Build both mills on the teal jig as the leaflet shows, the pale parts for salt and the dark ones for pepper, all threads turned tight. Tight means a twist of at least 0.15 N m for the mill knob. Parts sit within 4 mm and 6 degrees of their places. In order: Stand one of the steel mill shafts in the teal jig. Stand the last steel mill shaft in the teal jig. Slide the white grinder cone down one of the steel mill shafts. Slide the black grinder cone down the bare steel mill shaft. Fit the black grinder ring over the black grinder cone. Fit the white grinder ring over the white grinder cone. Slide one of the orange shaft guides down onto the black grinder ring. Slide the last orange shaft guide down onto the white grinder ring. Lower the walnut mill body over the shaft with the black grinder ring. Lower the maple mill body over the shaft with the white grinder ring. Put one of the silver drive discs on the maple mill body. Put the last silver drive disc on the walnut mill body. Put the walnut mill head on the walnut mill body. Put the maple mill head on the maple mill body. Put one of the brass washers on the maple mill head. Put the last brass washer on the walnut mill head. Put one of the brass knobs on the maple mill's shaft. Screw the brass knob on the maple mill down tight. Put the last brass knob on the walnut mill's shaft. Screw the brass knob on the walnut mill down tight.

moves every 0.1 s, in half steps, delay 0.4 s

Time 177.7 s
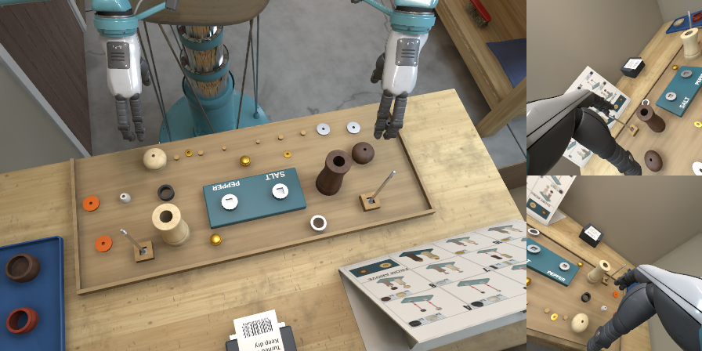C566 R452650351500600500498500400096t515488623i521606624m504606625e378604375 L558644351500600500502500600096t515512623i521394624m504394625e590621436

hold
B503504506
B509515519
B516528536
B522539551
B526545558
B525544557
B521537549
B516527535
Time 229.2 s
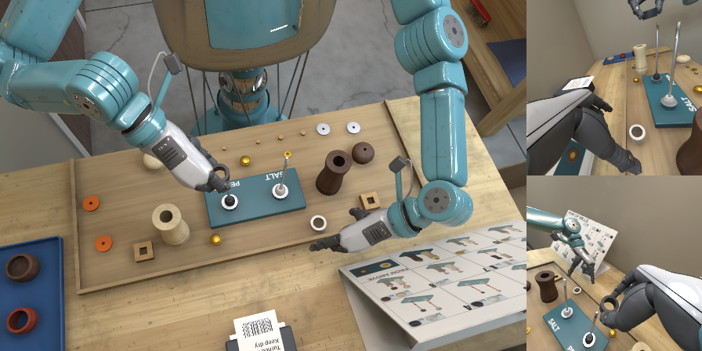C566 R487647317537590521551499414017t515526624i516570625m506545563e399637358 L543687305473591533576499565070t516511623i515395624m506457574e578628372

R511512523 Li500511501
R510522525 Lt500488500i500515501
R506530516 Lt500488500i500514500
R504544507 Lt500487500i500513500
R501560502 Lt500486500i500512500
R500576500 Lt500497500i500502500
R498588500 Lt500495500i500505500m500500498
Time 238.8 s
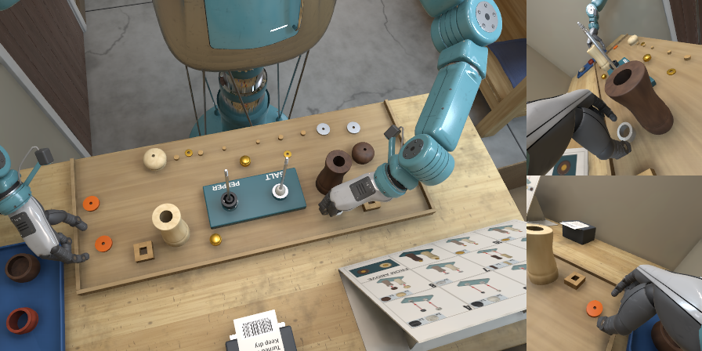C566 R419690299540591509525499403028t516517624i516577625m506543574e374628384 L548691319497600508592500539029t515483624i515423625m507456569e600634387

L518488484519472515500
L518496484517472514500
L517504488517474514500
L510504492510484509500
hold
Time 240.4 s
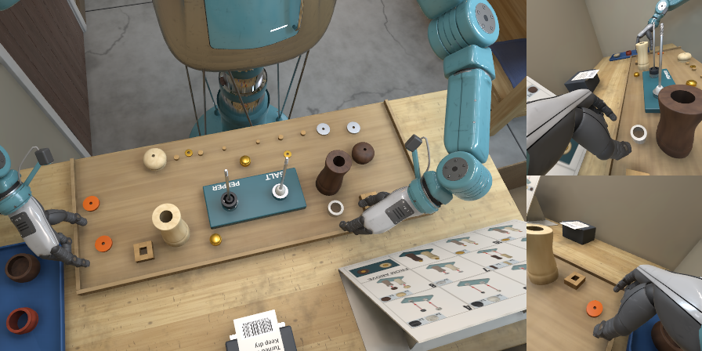C566 R419690299540591509525499403057t515498625i515598626m506543574e374628384 L554687314470591529569500572029t515484624i515422625m507457574e597633385

hold
hold
R497506495500490500500t500506502i500489502 L484510515i500501500
R496512493500482500500t500511501i500484500 L468522529e514512520
R498508493498486500500t500511501i500484497 L468532529e510516519
Rt500511500i500488490 L476536521500500502500e501518513
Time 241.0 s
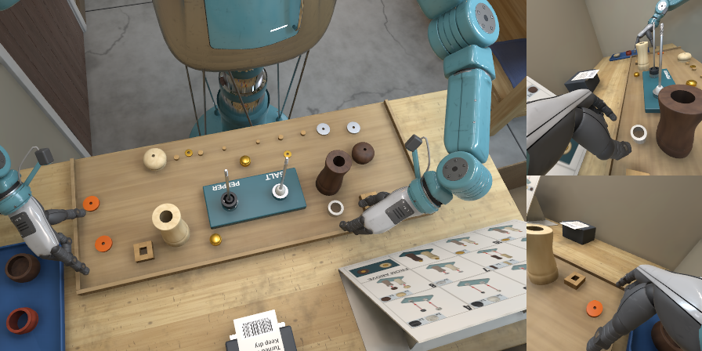C566 R419690299540591509525499403072t515487623i515606624m506543574e374628384 L554687314470591529569500572029t515484624i515422625m507457574e597633385

R500500500t500509496i501488484 L489538512
Rt500511490i501490487 L497532505
Rt500512483i500497492 L500518500
Rt500510486i500498498
Rt499501498i500498499
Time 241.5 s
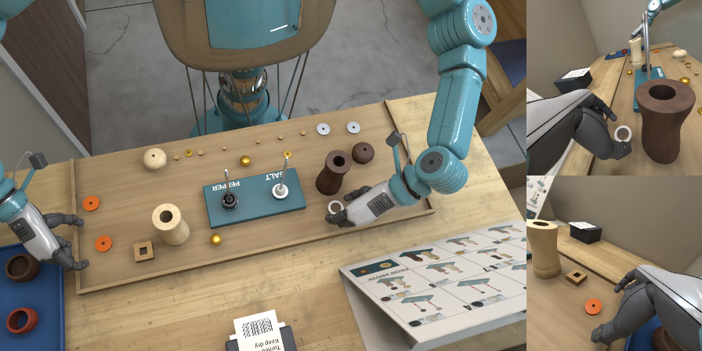C566 R419692298539591511533498406044t515503624i516581615m506543574e376632382 L548695320469591529569500572029t515484624i515423625m507457574e598637389

Rt500501502i501495499m500500498
Rt500501499i500499500m500501500 Lt500497500i500502500
Rt500503497i500499500 Lt500495500i500504500
Rt500499497i499502501m500500501 L500502500500498500500t500495500i500504500
Rt500497501i500501500 Lt500495500i500504500
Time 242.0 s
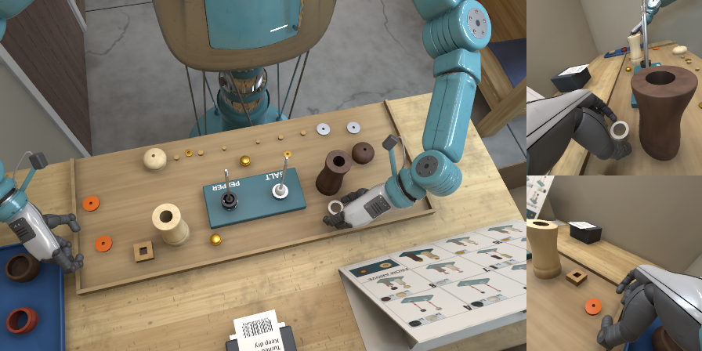C566 R419692298539591511533498406030t515514611i516575607m506543574e376631382 L548697320469591529569500572029t515484624i515423625m507457574e597638388

Rt500500501i500499499m500500499 L500500500500502498500t500496500i500504500
Rt501501498i500501500m500500501 L500500500t500496500i500504500
Rt500501499i500499500m500500501 Lt500496500i500504500
Rt500502500i500498500m500500499 Lt500495500i500504500
Rt500503500i501496499m500500497 Lt500497499i500502499
